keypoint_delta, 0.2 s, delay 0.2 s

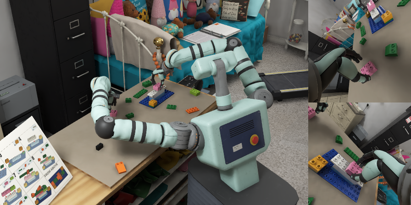R 14 999 1790, 0 100 -1, -80 1 60, 27, tips 13 19 105, 20 58 106, 5 58 105. L -216 1032 1625, 0 100 -1, -18 -1 -98, 50, tips 13 -8 105, 20 -71 106, 6 -71 105. Base. Camera 1092, 0 53 85, 100 1 0

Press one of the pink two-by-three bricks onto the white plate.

R499506503488500508511500489t501514497i499492498m500493498 L500500500t500500500i500500500m500500500 B500500500
